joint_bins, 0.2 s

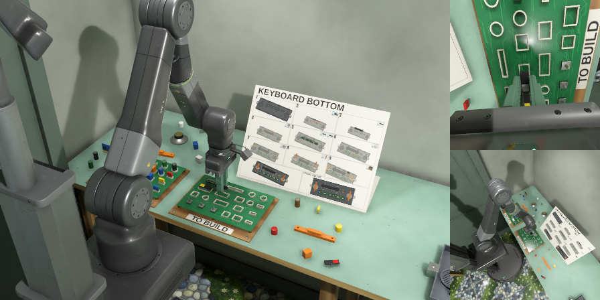R joints -2 44 109 0 27 91, 445 -55 52, -1 0 -100, -100 0 1, 14. Torso joints 496. Base. Camera -631 -663 1039, 72 40 -57, 47 -88 -2

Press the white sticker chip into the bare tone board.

129 131 128 130 124 127 0 128 128 128 128
